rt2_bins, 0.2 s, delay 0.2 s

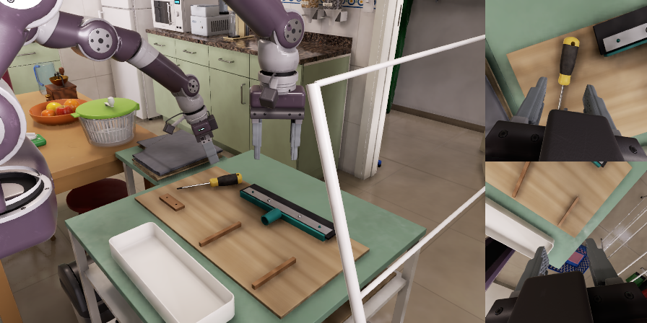R 511 -241 304, 0 0 -100, 72 -70 0, 58. L 647 152 117, 26 -13 -96, -47 -88 0, 56. Base. Camera 21 -712 616, 59 68 -44, 75 -66 -1

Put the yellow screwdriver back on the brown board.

1 128 128 128 128 128 128 98 128 128 128 128 128 128 104 128 128 128
